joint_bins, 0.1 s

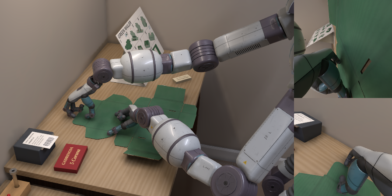R joints 80 0 -44 41 28 -57 28, 968 51 3, -9 13 -99, 99 6 -8, 24, tips 24 28 134, 25 91 136, 9 54 93. L joints 51 32 -47 96 30 -30 -54, 803 59 10, 83 8 -56, -11 99 -2, 82, tips 14 12 151, 18 -126 153, 8 -54 89. Torso joints 480. Base. Camera 327 1342 1028, 21 -81 -54, -97 -26 1

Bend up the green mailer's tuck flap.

127 129 128 131 127 127 129 50 128 128 128 128 128 128 128 128 128 128 128 128 128 128 128 128 168 128 128 128 128 128 128 128 128 128 128 128 128 128
